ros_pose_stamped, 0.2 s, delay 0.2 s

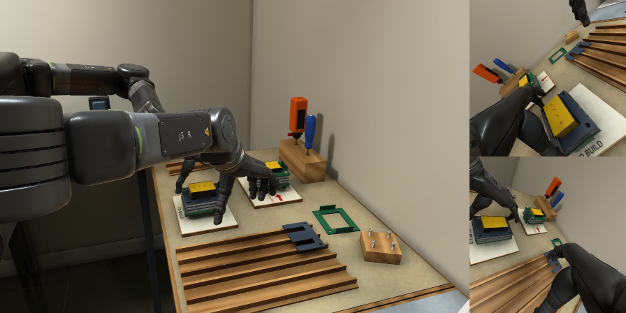R 508 -205 142, 2 1 -100, 82 57 2, 96, tips 15 -25 117, 21 93 125, 4 99 125, -13 117 116, -28 114 95. L 478 22 61, 8 0 -100, -99 11 -7, 96, tips 15 21 119, 21 -113 120, 4 -86 125, -13 -114 118, -28 -111 97. Base. Camera 321 -784 529, 26 87 -42, 96 -28 0
right_pose: {position: {x: 0.5077, y: -0.2054, z: 0.1415}, orientation: {x: 0.462, y: 0.887, z: 0.009, w: 0.004}}
right_gripper: {position: 0.0960}
right_thumb: {thumb_x: 0.0154, thumb_y: -0.0246, thumb_z: 0.1169}
right_index: {index_x: 0.0211, index_y: 0.0933, index_z: 0.1254}
right_middle: {middle_x: 0.0037, middle_y: 0.0988, middle_z: 0.1249}
right_ring: {ring_x: -0.0126, ring_y: 0.1169, ring_z: 0.1157}
right_little: {little_x: -0.0284, little_y: 0.1139, little_z: 0.0952}
left_pose: {position: {x: 0.4785, y: 0.0218, z: 0.0612}, orientation: {x: -0.665, y: 0.746, z: -0.026, w: 0.027}}
left_gripper: {position: 0.0960}
left_thumb: {thumb_x: 0.0153, thumb_y: 0.0211, thumb_z: 0.1187}
left_index: {index_x: 0.0214, index_y: -0.1127, index_z: 0.1199}
left_middle: {middle_x: 0.0035, middle_y: -0.0860, middle_z: 0.1254}
left_ring: {ring_x: -0.0126, ring_y: -0.1137, ring_z: 0.1179}
left_little: {little_x: -0.0282, little_y: -0.1114, little_z: 0.0971}
base: {forward: 0.0000, left: 0.0000, turn_left: 0.000}

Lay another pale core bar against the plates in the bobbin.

right_pose: {position: {x: 0.5076, y: -0.2055, z: 0.1417}, orientation: {x: 0.462, y: 0.887, z: 0.009, w: 0.004}}
right_index: {index_x: 0.0216, index_y: 0.0926, index_z: 0.1253}
right_little: {little_x: -0.0283, little_y: 0.1141, little_z: 0.0954}
left_pose: {position: {x: 0.4789, y: 0.0207, z: 0.0617}, orientation: {x: -0.666, y: 0.745, z: -0.026, w: 0.027}}
left_thumb: {thumb_x: 0.0149, thumb_y: 0.0194, thumb_z: 0.1190}
left_middle: {middle_x: 0.0036, middle_y: -0.0872, middle_z: 0.1252}
left_ring: {ring_x: -0.0126, ring_y: -0.1138, ring_z: 0.1179}
left_little: {little_x: -0.0288, little_y: -0.1123, little_z: 0.0965}
base: {forward: 0.0000, left: -0.0001, turn_left: 0.000}
